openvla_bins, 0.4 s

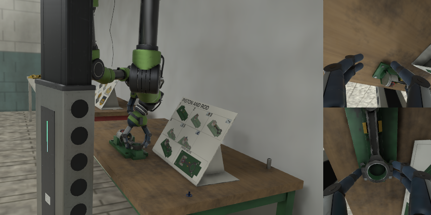R -114 166 1328, -6 98 17, 89 -2 45, 66, tips 0 -42 145, 12 41 147, -12 41 146. L -138 34 1636, -4 100 -1, 75 2 -67, 62, tips 0 40 146, 12 -39 147, -12 -39 147. Base. Camera 451, 6 -98 -17

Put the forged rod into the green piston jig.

125 126 135 128 126 128 95 128 144 124 128 116 126 128 116 126 128 128 128 128 128 128 126 128 128 128 128 128 128 128 128 128 128 128 128
